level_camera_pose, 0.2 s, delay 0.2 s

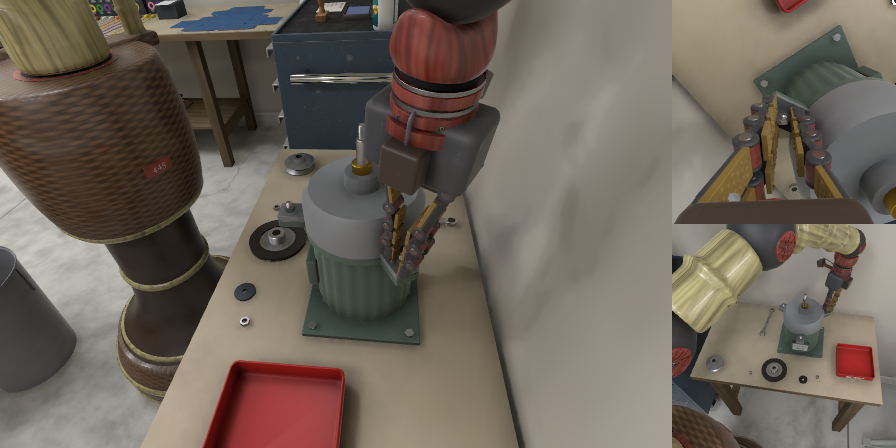R 57 291 282, -5 99 12, -80 -11 59, 12. Camera 1191, -4 66 75, 100 6 0
R514573320495599512420489559012

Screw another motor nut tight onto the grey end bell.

R514573320495599513499487599009
